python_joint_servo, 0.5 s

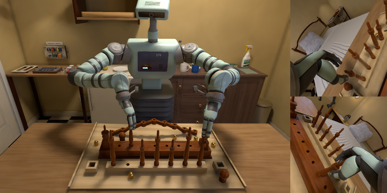R joints 63 51 -52 109 73 -84 73, 535 -115 167, 1 3 -100, 94 34 2, 30, tips 13 18 105, 20 61 106, 5 60 105. L joints 71 48 -46 81 84 -80 46, 642 178 214, 0 0 -100, -94 34 0, 35, tips 13 -15 104, 20 -63 105, 6 -63 105. Torso joints 248. Base. Camera 1186 -63 611, -91 1 -42, 1 100 1
right.servo_j([1.100, 0.892, -0.909, 1.903, 1.272, -1.472, 1.272])
right.gripper.move(0.030)
right.move_thumb(0.013, 0.018, 0.105)
right.move_index(0.020, 0.061, 0.106)
right.move_middle(0.005, 0.060, 0.105)
left.servo_j([1.239, 0.840, -0.809, 1.407, 1.469, -1.401, 0.796])
left.gripper.move(0.035)
left.move_thumb(0.013, -0.015, 0.104)
left.move_index(0.020, -0.063, 0.105)
left.move_middle(0.006, -0.063, 0.105)
torso.move(0.248)
base.move(0.000, 0.000, 0.000)

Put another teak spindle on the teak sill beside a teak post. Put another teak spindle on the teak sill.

right.servo_j([1.232, 0.902, -0.882, 1.867, 1.431, -1.560, 1.282])
right.gripper.move(0.035)
right.move_thumb(0.013, 0.016, 0.105)
right.move_index(0.020, 0.063, 0.106)
right.move_middle(0.005, 0.063, 0.105)
left.servo_j([1.239, 0.839, -0.809, 1.405, 1.469, -1.400, 0.794])
left.move_thumb(0.013, -0.015, 0.105)
left.move_middle(0.006, -0.064, 0.105)
